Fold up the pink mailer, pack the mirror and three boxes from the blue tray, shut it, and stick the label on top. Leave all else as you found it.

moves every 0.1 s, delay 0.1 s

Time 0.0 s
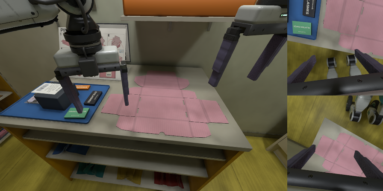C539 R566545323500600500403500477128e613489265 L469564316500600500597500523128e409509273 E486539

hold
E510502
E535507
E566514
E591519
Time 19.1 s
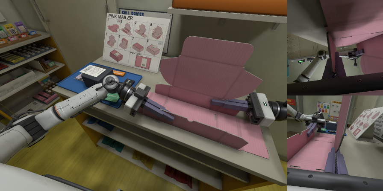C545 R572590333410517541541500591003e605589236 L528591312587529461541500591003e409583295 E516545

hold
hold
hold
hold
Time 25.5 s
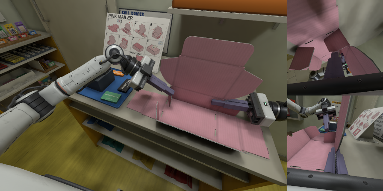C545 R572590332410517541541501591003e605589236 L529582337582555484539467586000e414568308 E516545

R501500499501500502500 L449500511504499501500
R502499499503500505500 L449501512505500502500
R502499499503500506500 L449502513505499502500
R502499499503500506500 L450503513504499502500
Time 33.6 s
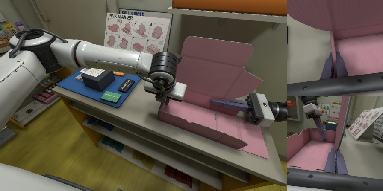C545 R572590333410516541542501591003e604590236 L525597338519590540591500458009e438531320 E516545

hold
hold
hold
hold
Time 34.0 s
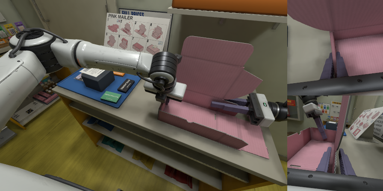C545 R572590332410517541541500591036e604590236 L525597338519590540591500458009e438531320 E516545

R502500499500500498500
R517502492501501488500
R533504485502502478500
R540504482502503474500
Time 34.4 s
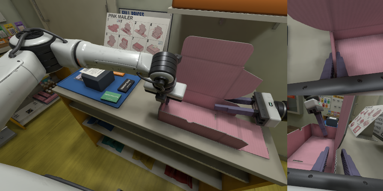C545 R577591330413528542542494591040e607588235 L525597338519590540591500458009e438531320 E516545

R537505482502503475500
R523506484503503478500
R508508485505502482500
R497508483506502488500
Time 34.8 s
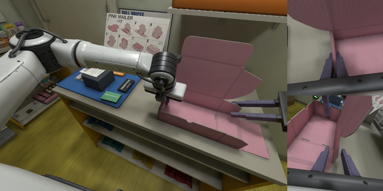C545 R590593322431554547541475588040e617582224 L525597338519590540591500458009e438531320 E516545

R490506480505501493500e499507470
R479504479504499499500
R470502482503498504500
R465501492501498504500
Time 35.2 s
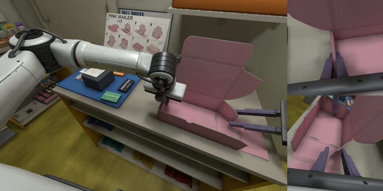C545 R583595314436556552539465585040e617584210 L525597338519590540590500457009e437531320 E516545

R464500504
R469500516
R477499524
R487499524
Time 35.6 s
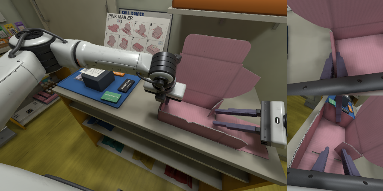C545 R569596317434554552539466586040e614588211 L525597338519590540591500458009e437531320 E516545

R496499515500500500460
R505496491499500500500
R513492467498500500500e509494472
R520493457497501500500e510492461
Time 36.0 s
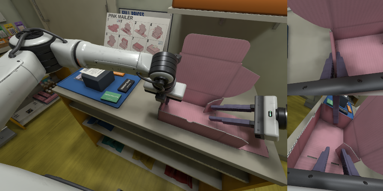C545 R569594318434555551539467586026e614588216 L525597338519590540591500459009e438531320 E516545

R525495457 L501501499499500500500
R530497459499500500500
R532499459499499499500
R525501458e494497464
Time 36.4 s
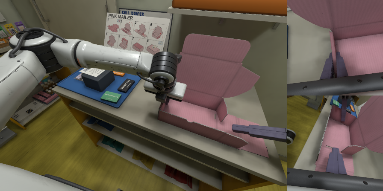C545 R581592299434556551540469586000e617583198 L525597338519590540591500459009e438531320 E516545

R513504458e486504466
R495507465e481509470
R479508476501500500500e480511477
R470508494502499501500
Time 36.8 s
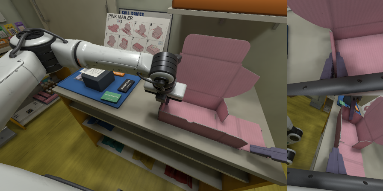C545 R583594283435556551540469586000e611585183 L525597338519590540591500459009e438531320 E516545

R471506512503498501500
R489503524502499501500
R507500530
R507498535
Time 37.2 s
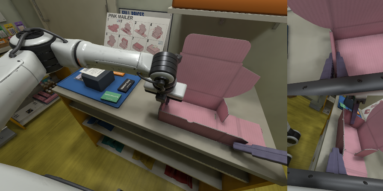C545 R575596289433554551539466586000e609588184 L525597338519590540591500459009e438531320 E516545

R496498537499500500500
R483498531494501502500
R475499522489501505500e503501536
R472500512486501506500
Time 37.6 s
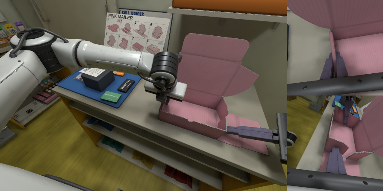C545 R571595303432555547539473588000e615586200 L525597338518590541591500459009e438531320 E516545

R471501503485501507500
R475501496487500507500
R482501493489500506500
R490501495494500503500
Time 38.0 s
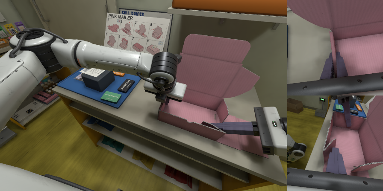C545 R560595304427557537541494591000e615587211 L525597338519590540591500458009e438531320 E516545

hold
hold
hold
R509483508509500496500
R519467516518500492500
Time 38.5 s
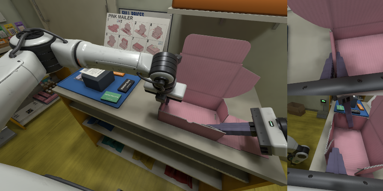C545 R558596303425557534541500591000e615587212 L525597338519590540591500458009e438531320 E516545

R525465514519500491500
R528471508516500492500
R536484496510501493500e506493485
R543496484505501495500
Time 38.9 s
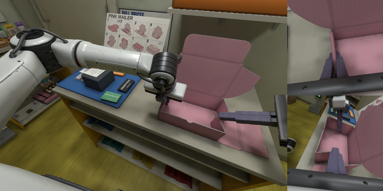C545 R568582308432556549539471587000e618582211 L525597338519590540591500458009e438531320 E516545

R546501479503501495500 L499501501498500498500
R547502478502502495500 L499501501497500495500
R547502478501502495500 L499502501497500494500
R546503478501501495500e499498483 L499502501497500495500
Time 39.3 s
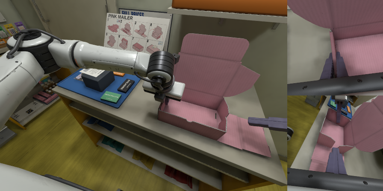C545 R588581300438558554539463584000e620579199 L524597338522590539591496458009e435532320 E516545

R542510480501501496500 L499501501497500495500
R536519483501501497500 L499501501497500495500
R528531487 L499501501
R518540492 L499501501499499499500
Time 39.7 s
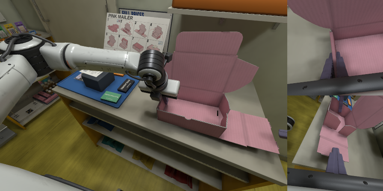C545 R606584291443560556538458583000e618580192 L524597338529589535590487458009e430534319 E516545

R502535501
R485523510499499502500
R474512518499499503500
R468505523499499503500
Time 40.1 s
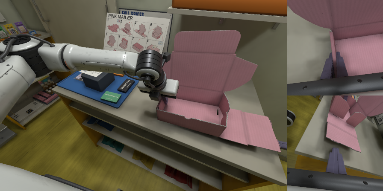C545 R608598291442559556538459583000e614585191 L524597338530589535590486459009e429534319 E516545

R466501525498499503500 L501502500500500502500
R467499525498499503500e498507522 L502502500501500505500
R469499521497499502500 L506502496501501504500
R478493514496501500540 L502502499502501505500
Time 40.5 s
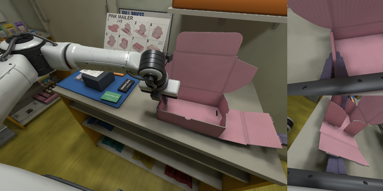C545 R594600302438558553538463585000e614587199 L524597338526589537591490459009e432533319 E516545

R483487510496503496540 L501502498502501506500
R486483509496503493540 L502502498502500506500
R485483509495504490540
R483484510495505488540 L500501499
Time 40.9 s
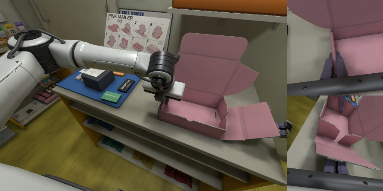C545 R586596306441563551539466586005e617585205 L524597338520590540591497459009e437531320 E516545

R483486513495505487540 L500501499500503502500
R486487514495505488528
R492480511496504491500
R498471506497503493500
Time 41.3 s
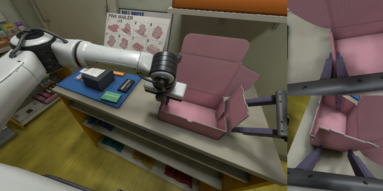C545 R579588312461578549539466586084e621577219 L525597338518590540591500459009e438531320 E516545

R499468505497502494500
R496471506497502493500 L501501499
R487479510497503491500e500472534
R479489514498505489500e498468534
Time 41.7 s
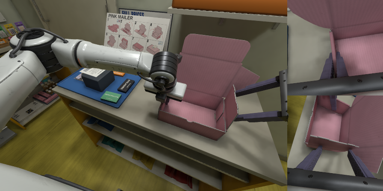C545 R578575315472584546539466586084e622569234 L525597338518590540591500458009e438531320 E516545

R474499515501505489500e495474529
R471505516504504490500e491486525
R472510514505503492500e490488522
R475514512504503492500e489494520 L501501499
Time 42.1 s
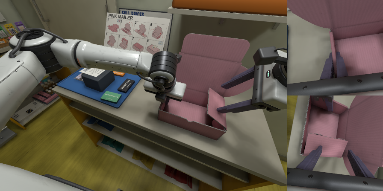C545 R568574321491588547538459583084e619557247 L525597338518590540591500459009e438531320 E516545

R488519508504504490500e490501514
R501524503505506488500
R510521499505508487500e497501504
R515518497504510488500e500493503
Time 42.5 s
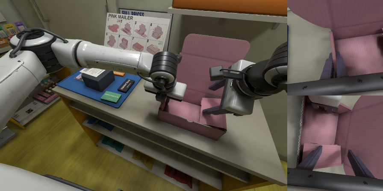C545 R562581324509585552535448578084e615556254 L525597338518590540591500459009e438531320 E516545

R521515493505517495500e506488497
R524513488506521502500e512485490
R522508489503513501500e510486490
R517502492499503497500e508487492 L499501500
